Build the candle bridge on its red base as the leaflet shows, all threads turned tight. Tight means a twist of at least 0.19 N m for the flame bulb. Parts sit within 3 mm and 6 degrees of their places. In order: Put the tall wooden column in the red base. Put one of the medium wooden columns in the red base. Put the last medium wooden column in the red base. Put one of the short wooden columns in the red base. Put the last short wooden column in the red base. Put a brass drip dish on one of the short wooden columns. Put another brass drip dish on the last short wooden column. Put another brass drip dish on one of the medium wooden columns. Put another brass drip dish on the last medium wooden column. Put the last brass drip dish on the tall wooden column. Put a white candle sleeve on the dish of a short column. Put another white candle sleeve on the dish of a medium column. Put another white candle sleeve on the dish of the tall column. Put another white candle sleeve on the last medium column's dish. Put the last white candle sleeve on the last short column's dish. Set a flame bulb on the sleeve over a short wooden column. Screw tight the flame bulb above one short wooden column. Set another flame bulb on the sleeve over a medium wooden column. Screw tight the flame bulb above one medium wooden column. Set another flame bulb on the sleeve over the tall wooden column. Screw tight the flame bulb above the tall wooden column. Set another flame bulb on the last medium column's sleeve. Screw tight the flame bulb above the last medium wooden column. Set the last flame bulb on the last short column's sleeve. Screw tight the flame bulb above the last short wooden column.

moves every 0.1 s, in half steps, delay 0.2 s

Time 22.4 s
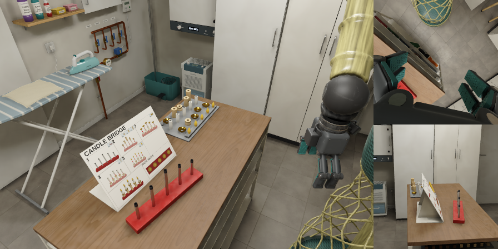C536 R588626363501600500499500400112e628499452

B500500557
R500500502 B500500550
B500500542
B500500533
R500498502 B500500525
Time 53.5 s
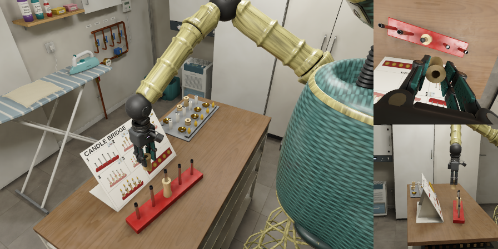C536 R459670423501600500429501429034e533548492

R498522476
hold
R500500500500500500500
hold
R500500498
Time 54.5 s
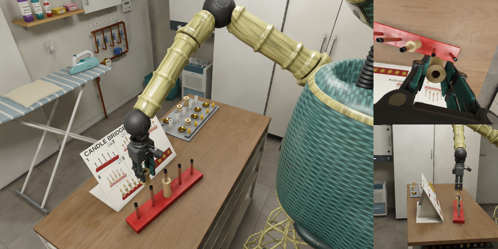C536 R460675416500600500429500430034e529550487

hold
hold
hold
hold
R500514500500500498500e492516505
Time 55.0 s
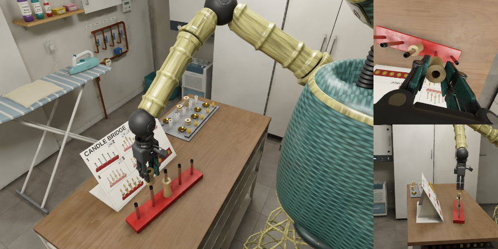C536 R464675416500600500429500430034e531548487

R498530500498500496500
R496534500
R498528500
R502524500
R502528500
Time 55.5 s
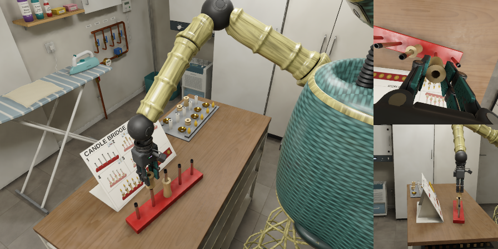C536 R463681416502600499429501430034e528553487

R500546500e485526493
R498564500e479538490
R500576500e477544488
R502578500e477546488
R502576498e477546486
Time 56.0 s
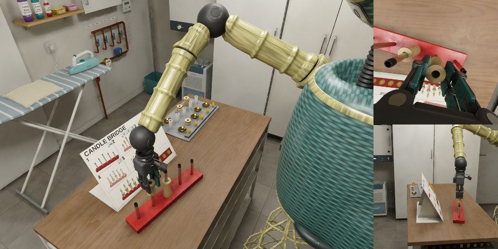C536 R463695416502600499429501430034e523561485

R500574498e477544482
R500556500e485532489
R502540500e489528493
R500518500
hold
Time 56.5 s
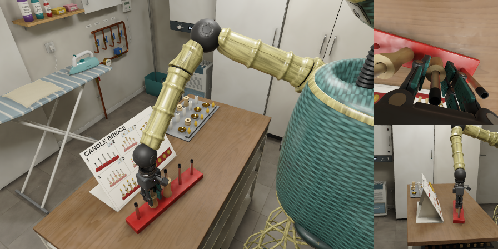C536 R463712416502600499429501430034e518572482

hold
hold
R500500500500500500514
hold
hold
hold
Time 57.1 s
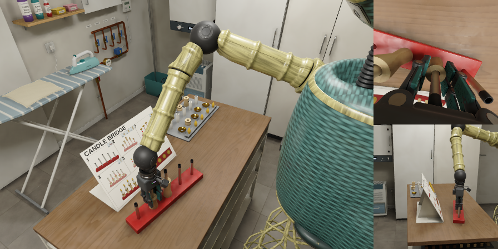C536 R463713416502600499429501430046e518572482

R500496500
R500478500
R500456500
R502428498e519456512
R502408498500500502500e527444518
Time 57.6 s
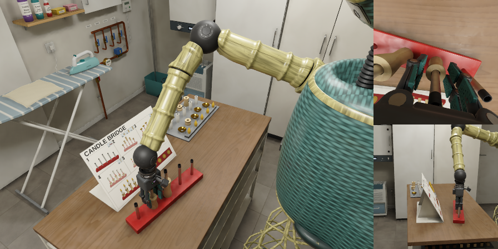C536 R463710416502600499429501430048e519569483

R500398502e533438521
R501398508e536440523
R510414531e541448535
R520432556e546454552
R528454580e551466568
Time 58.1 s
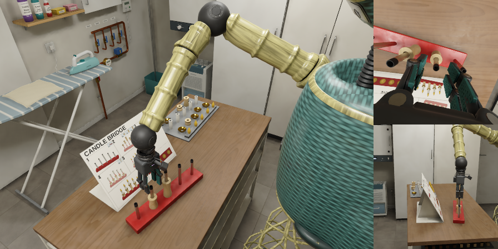C536 R464685417500600499429500430048e529553489

R533472597e552476574
R532486605e554484576
R530494607502500500500e554490574
R528500604e553496570
R528502606e555500568
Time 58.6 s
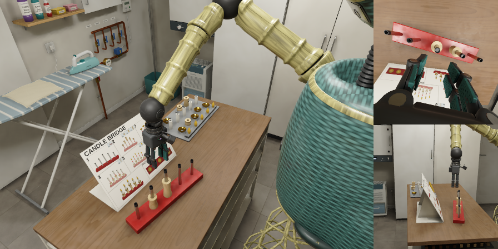C536 R472676441500600499429500430048e544546508

R526504604e555502566
R528506606e555506564
R526508606e555508562
R524510606e556510558
R524512606e554512554
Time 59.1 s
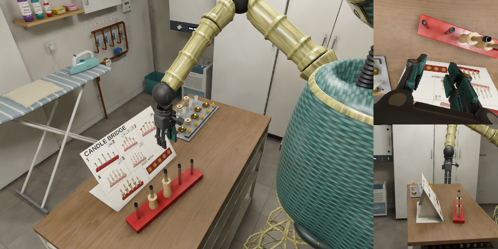C536 R480677469500600499429500430048e559547527

R524512606e554514552
R522512606e554518550
R520512604e554520548
R522514606e555520546
R520514606e551522542
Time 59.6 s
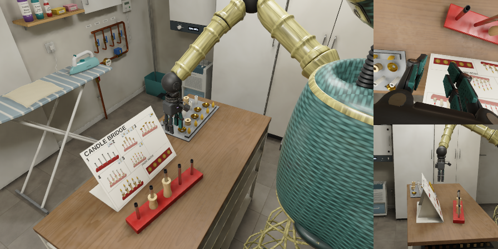C536 R486680498500600499429499430048e575552541

R518514606e549524540
R518514606e547522536
R518514606e546524534
R518516606e542528531
R516516606e538530529
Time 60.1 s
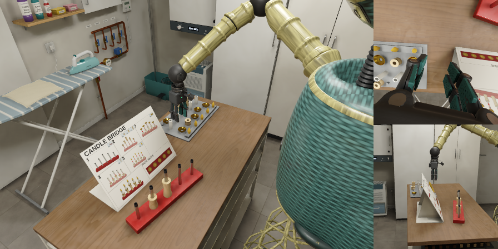C536 R492684527500600499429499430048e589559552

R516516606e534532527
R514516605e530530522
R514518605e527530520
R514518605e523532520
R512518605e517534517
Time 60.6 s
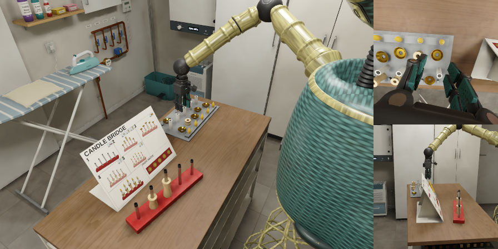C536 R496689556500600499429499430048e598568559

R512518605e513536515
R510518605e507536513
R508520605e501540512
R506520603e495540510
R506522605e489544507
